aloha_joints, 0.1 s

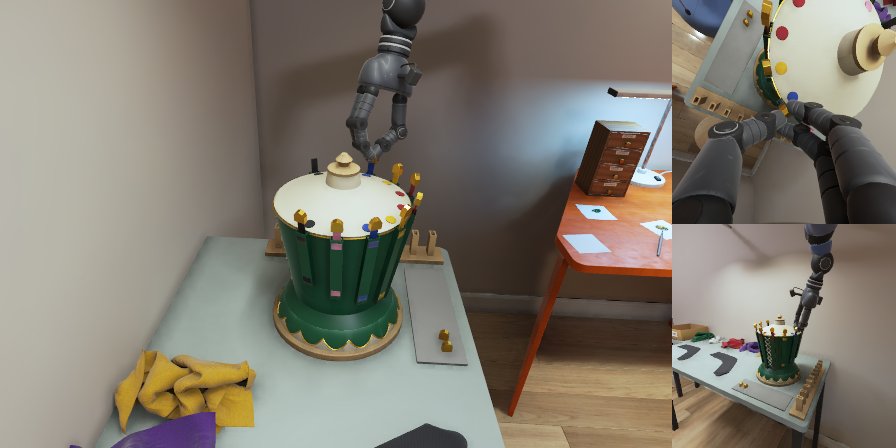R joints 111 35 -110 97 -62 28 96, 802 -84 294, -6 36 -93, 47 83 29, 0, tips 0 -8 174, 15 11 177, -15 0 174. Torso joints 718. Base. Camera 371 604 619, 51 -69 -52, -79 -61 3
[1.943, 0.607, -1.917, 1.701, -1.080, 0.491, 1.670, 0.00, 0.000, -0.008, 0.174, 0.015, 0.011, 0.177, -0.015, 0.000, 0.174, 0.718, 0.000, 0.000, 0.000]

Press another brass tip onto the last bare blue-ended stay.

[1.948, 0.596, -1.931, 1.715, -1.078, 0.461, 1.681, 0.00, 0.000, 0.020, 0.158, 0.015, -0.023, 0.156, -0.015, -0.018, 0.163, 0.718, 0.000, 0.000, 0.000]
